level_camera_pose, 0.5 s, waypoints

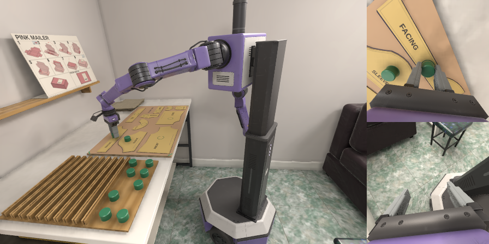R 555 820 1115, 42 75 -51, -59 -19 -78, 94. L -428 451 893, 0 100 0, -67 0 74, 33. Base. Camera 1286, -3 41 91, 100 7 0
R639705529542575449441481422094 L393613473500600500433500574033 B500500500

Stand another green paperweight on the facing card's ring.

L393614473500600500433500574048
